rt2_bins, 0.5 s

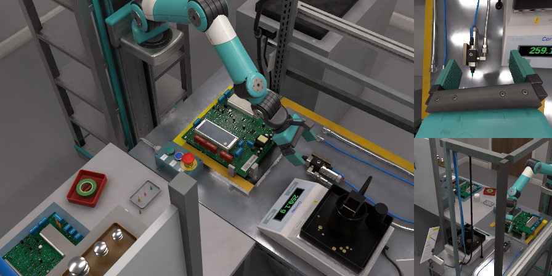R 892 -167 104, 72 13 -69, 18 -98 0, 92. Camera 1180 -978 1210, -39 48 -79, 79 62 -2

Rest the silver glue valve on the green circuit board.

0 159 156 106 127 127 125 5
